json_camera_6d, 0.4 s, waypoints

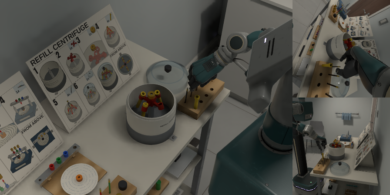R 180 -38 1422, -19 44 88, -85 37 -37, 15, tips 15 26 124, 15 69 125, 6 43 74, -10 41 66, -21 39 60. Base. Camera 1169, 1 -68 -74
{"arm": {"position": [0.180, -0.038, 1.422], "rotation": [0.489, 0.818, -0.302, -0.851, 0.373, -0.368], "gripper": 0.015, "thumb": [0.015, 0.026, 0.124], "index": [0.015, 0.069, 0.125], "middle": [0.006, 0.043, 0.074], "ring": [-0.010, 0.041, 0.066], "little": [-0.021, 0.039, 0.060]}, "base": [0.000, 0.000, 0.000]}

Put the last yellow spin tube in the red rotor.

{"arm": {"position": [0.183, -0.012, 1.449], "rotation": [0.514, 0.810, -0.283, -0.836, 0.399, -0.377], "gripper": 0.015, "thumb": [0.015, 0.027, 0.124], "index": [0.015, 0.067, 0.125], "middle": [0.006, 0.044, 0.074], "ring": [-0.010, 0.041, 0.066], "little": [-0.021, 0.039, 0.060]}, "base": [0.000, 0.000, 0.000]}
